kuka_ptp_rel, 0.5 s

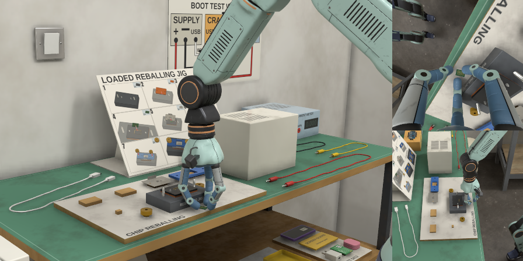R joints 7 37 102 2 40 9, 467 -59 27, -9 2 -100, 95 -31 -9, 21, tips 0 -19 146, 16 9 146, -16 9 146. Torso joints 287. Camera -38 959 445, 45 -87 -22, -88 -47 2

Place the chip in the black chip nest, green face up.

PTP_REL {A1 0.01, A2 0.04, A3 -0.07, A4 0.01, A5 0.04, A6 -0.02}
GRIP(11.1)
SET_thumb({thumb_x 0.0, thumb_y 6.9, thumb_z 0.0})
SET_index({index_x -3.5, index_y -1.3, index_z 0.3})
SET_middle({middle_x 5.4, middle_y -3.0, middle_z -0.2})
